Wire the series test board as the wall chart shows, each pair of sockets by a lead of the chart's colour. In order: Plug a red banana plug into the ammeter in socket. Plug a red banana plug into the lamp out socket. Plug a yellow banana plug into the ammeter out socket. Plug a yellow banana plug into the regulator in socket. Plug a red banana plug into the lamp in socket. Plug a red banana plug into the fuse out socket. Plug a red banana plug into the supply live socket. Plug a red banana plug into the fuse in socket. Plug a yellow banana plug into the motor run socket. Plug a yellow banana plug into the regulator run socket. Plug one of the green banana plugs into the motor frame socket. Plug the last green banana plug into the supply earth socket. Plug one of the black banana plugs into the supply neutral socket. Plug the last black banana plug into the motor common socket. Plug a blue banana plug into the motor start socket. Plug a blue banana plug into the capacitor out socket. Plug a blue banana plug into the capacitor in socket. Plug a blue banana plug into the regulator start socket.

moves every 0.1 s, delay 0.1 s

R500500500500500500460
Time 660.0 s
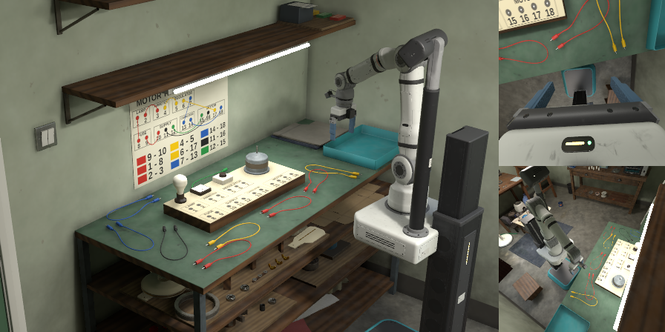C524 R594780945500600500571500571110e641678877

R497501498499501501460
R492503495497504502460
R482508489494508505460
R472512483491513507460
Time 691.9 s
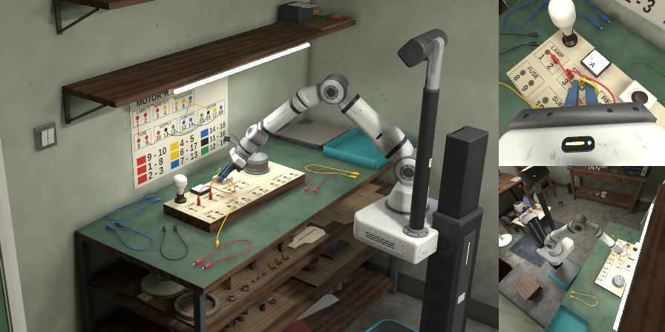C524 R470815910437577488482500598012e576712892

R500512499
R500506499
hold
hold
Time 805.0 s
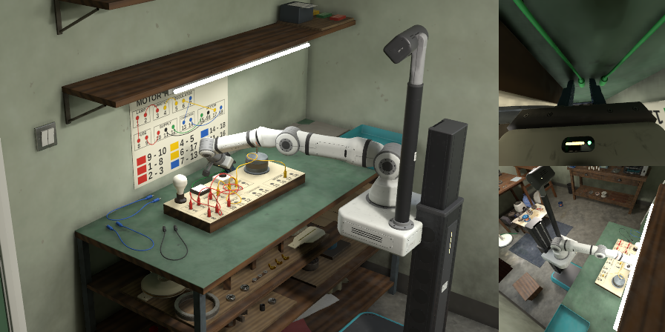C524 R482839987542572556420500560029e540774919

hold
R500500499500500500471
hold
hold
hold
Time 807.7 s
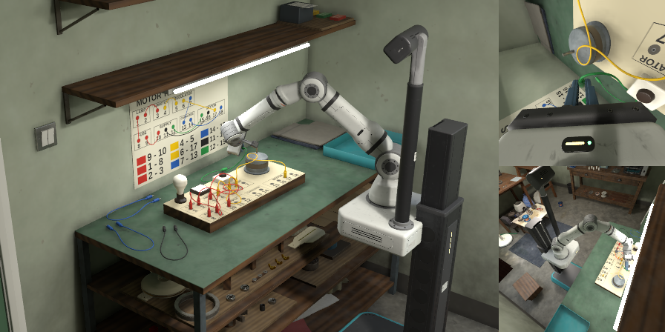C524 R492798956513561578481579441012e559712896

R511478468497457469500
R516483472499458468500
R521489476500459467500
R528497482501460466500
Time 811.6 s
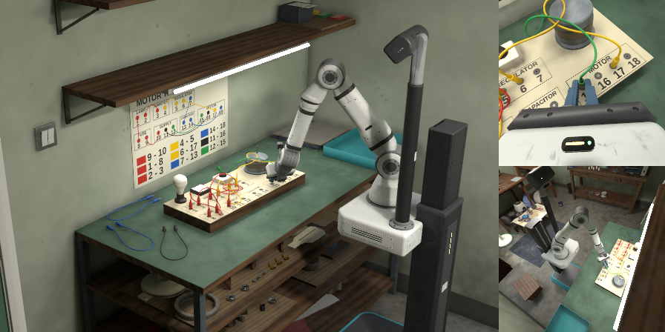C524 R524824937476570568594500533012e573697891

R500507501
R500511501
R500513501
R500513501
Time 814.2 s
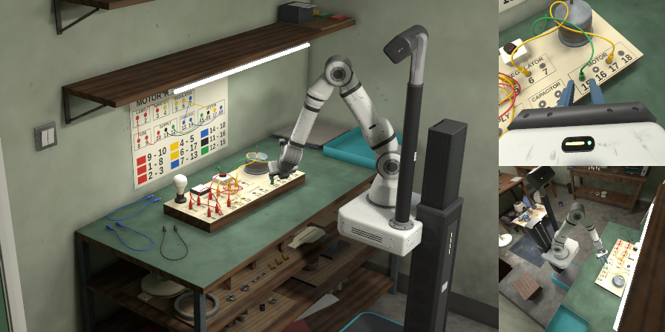C524 R527817929477570568594499534029e579693886

R500462487498508507500
R489466500495515514500
R480471514493522521500
R469480528491531529500
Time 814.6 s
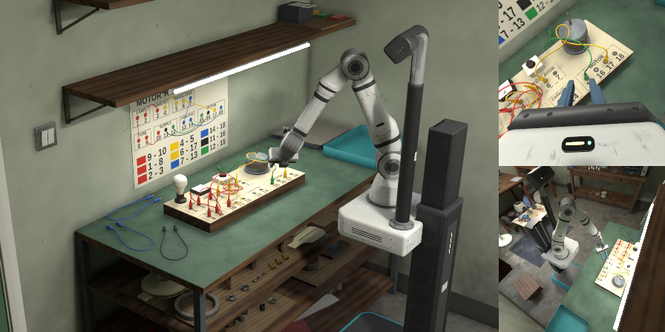C524 R525802925477570568597514518029e592686882

R462488538489536535500
R457495545488539538500
R457498549489540540500
R457502551489541540500
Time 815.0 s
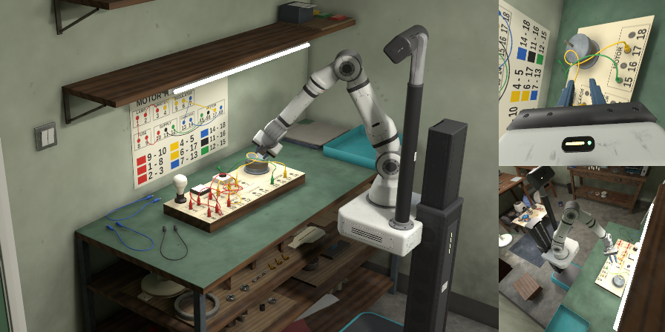C524 R510797941478570568575556465029e587688888

R458505551489540540500
R459508552490539541500
R460509552490538541500
R460510552490537541500
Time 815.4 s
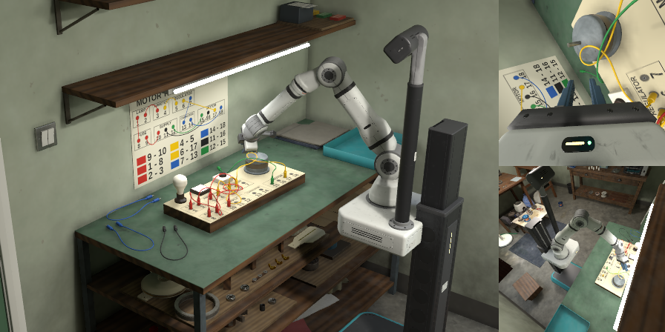C524 R494799959478570568515572432029e574698898

R461512552490536541500
R463516552490535541500
R466521550490534540500
R472527544491530535500
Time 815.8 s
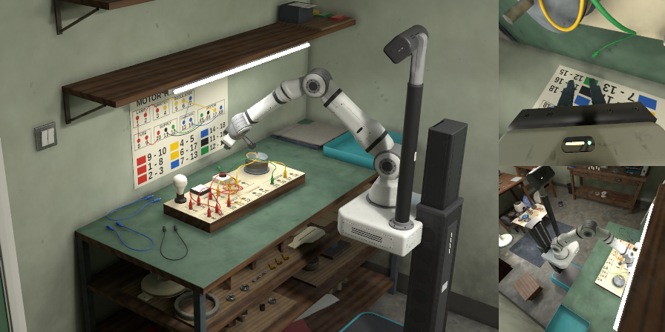C524 R478804980475568569441547434029e563712909

R477533536493524529500
R484537526495517522500
R489539517497512515500
R494535509499506508500
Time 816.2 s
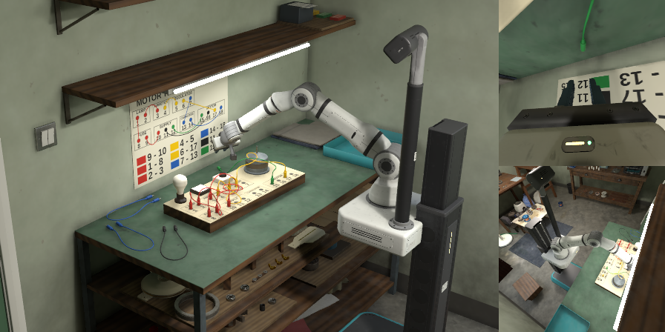C524 R467819996473565571408505460029e554728919

R498530503500502503500
R500521500
R500513500
R500506500
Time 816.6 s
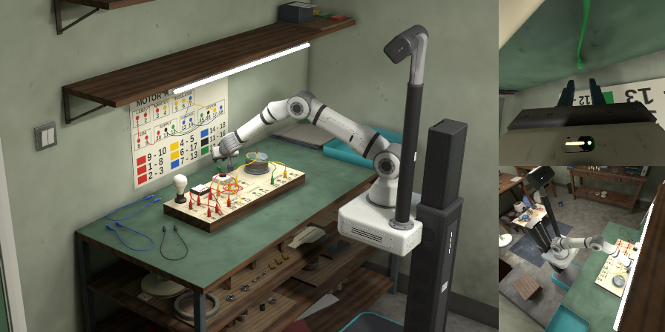C524 R466830998473565571407501464029e550738921

hold
hold
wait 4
R500503499
R500506499500500501500
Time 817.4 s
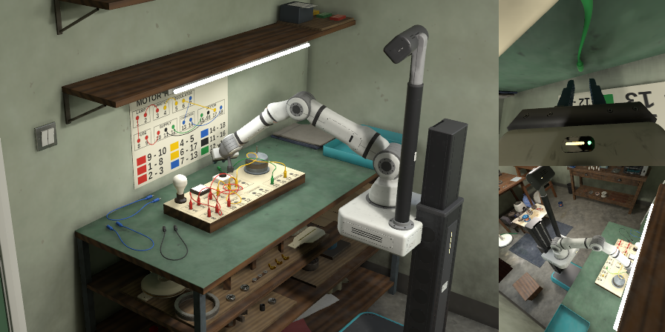C524 R466831998473564571407501463029e550739922

R501510499
R501513500
R501514500
R500512500
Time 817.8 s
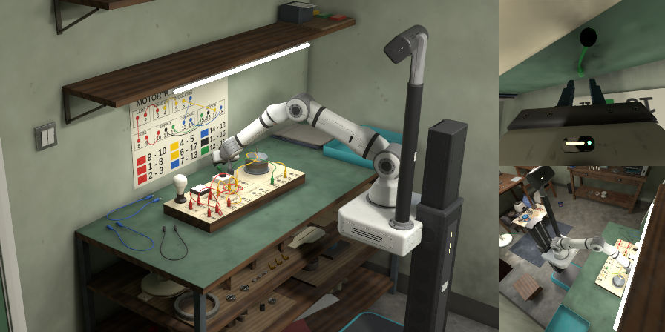C524 R467835997472564571407500463029e549741922

R500509500
R500506500
R500503499
hold
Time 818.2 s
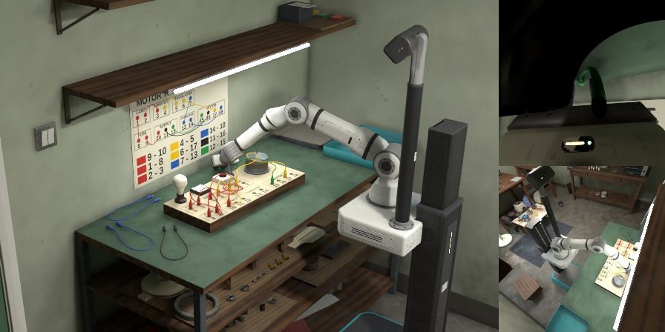C524 R467839998472564571407500463029e548744922

hold
R500499500500499500471
hold
hold
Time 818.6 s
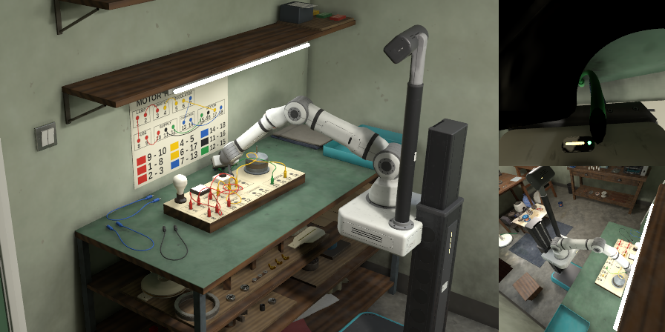C524 R466839997472564571407500463029e548744922

hold
hold
hold
hold
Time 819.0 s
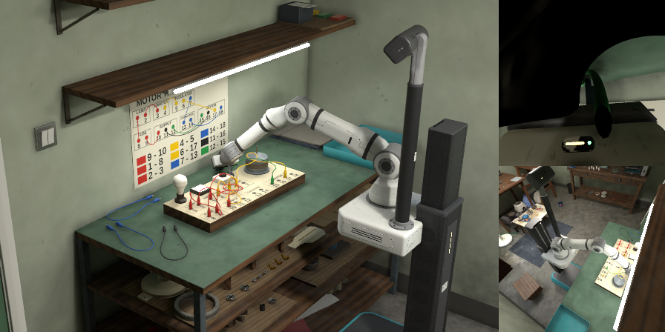C524 R466839997471564571407500463012e548743923

hold
R500495500
R501490500
R501480499
R501473497500499498500
R501466490501494493500
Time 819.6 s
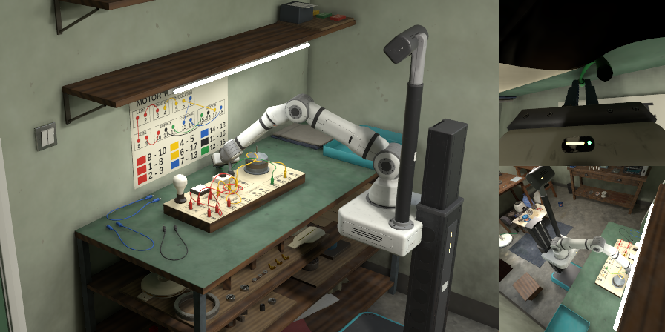C524 R467835997471564571407500463012e549741922

R502464482503488488500
R503464472505481482500
R504468463507475477500
R504472454509469472500
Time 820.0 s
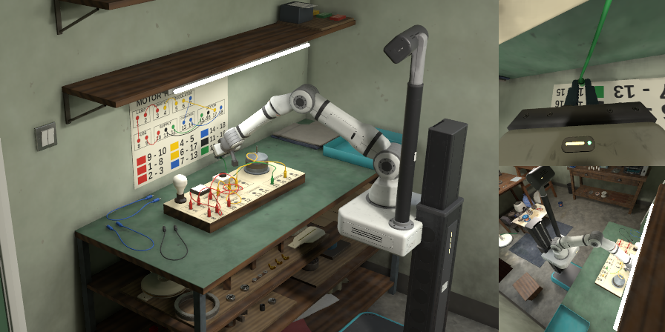C524 R467821991470566569416516449012e553728917

R505475448511464468500
R505476445512461467500
R505477444513460468500
R505477445515460470500
